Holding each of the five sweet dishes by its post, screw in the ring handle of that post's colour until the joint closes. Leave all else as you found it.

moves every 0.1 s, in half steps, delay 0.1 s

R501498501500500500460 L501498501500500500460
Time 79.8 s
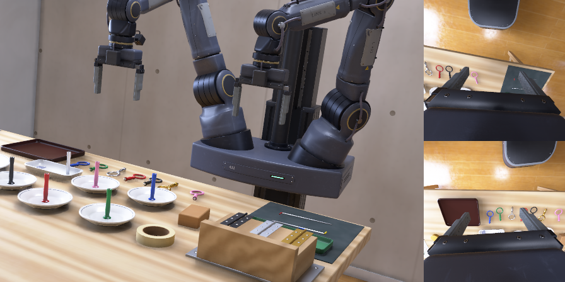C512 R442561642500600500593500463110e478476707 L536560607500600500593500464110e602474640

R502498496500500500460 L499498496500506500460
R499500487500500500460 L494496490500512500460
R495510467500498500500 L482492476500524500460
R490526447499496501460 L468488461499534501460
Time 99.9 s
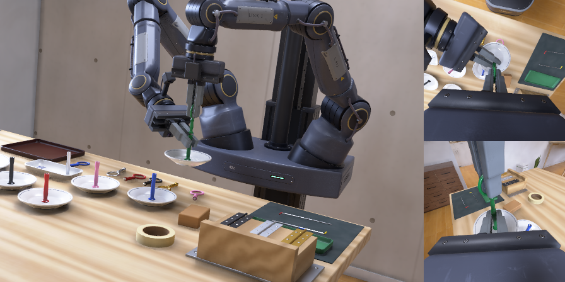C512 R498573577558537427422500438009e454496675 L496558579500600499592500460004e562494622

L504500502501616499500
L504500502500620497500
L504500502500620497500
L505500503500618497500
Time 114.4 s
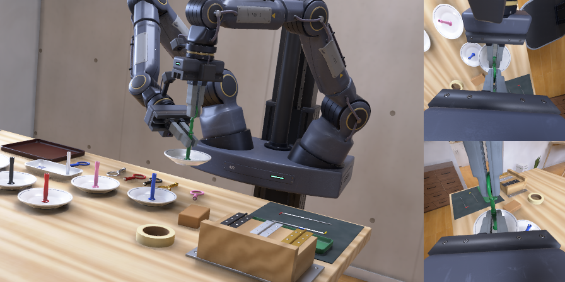C512 R497573577558537427422500438009e454496675 L496558579500600499591500541004e559494626

L503500503501618499500
L504500504501618499500
L505500503501616499500
L505500503501618499500
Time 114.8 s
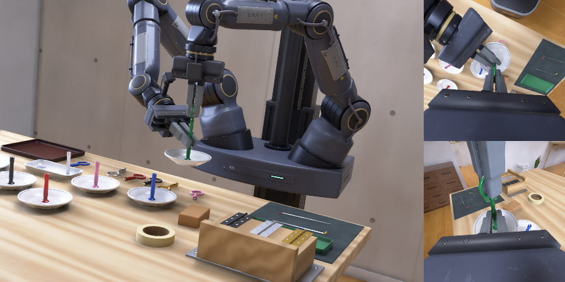C512 R498573577558537427422500438009e454496675 L496558579500600499595500470004e561494623

L505500503501616499500
L505500503501618499500
L505500503500616497500
L505500503500618497500
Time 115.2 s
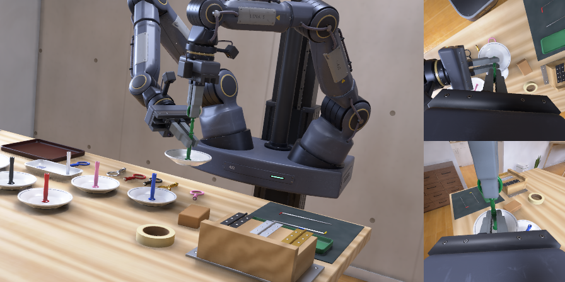C512 R498573577558537427422500438009e454496675 L496558579499600499533500406004e565495619

L504500502500618497500
L506500500500614497500
L506500500500616497500
L507500502500620497500
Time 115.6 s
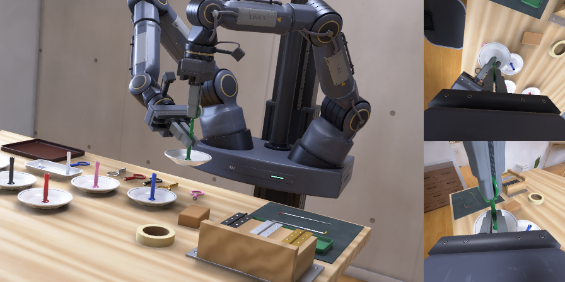C512 R498573577558537427422500438009e454496675 L496558579499600500452500412004e566497615

L506500500499618499500
L506500500499618499500
L506500500499614499500
L506500500499618499500
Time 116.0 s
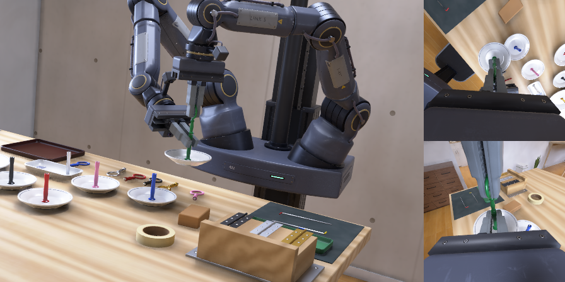C512 R498573577558537427422500438009e454496675 L496558580499600500403499477004e568499612

L504500499499616499500
L503500500499618499500
L503500500500610500540
L503500500500572500540
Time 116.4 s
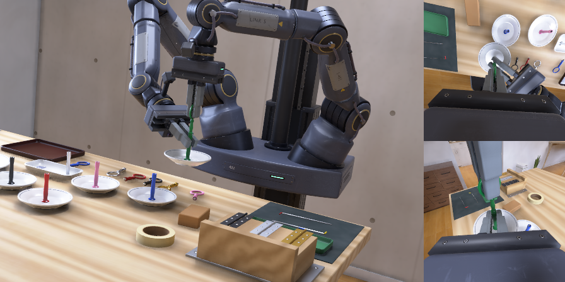C512 R497573577557537427422500438009e454496675 L496558579500600500416500555004e569501609

L504498502500532500540
L504498502500508500537
hold
hold
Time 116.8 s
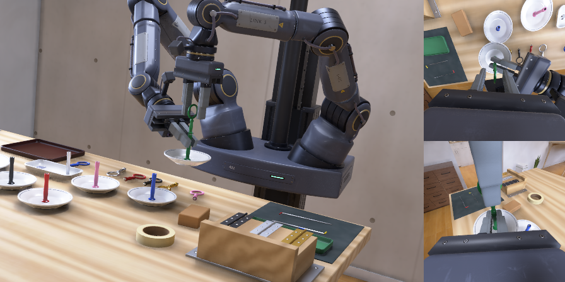C512 R497573577557537427422500438009e454496675 L496558579500600500425500567044e569502608

hold
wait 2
L501498501500454500500
L501498501500408500500
L501498501499384501500
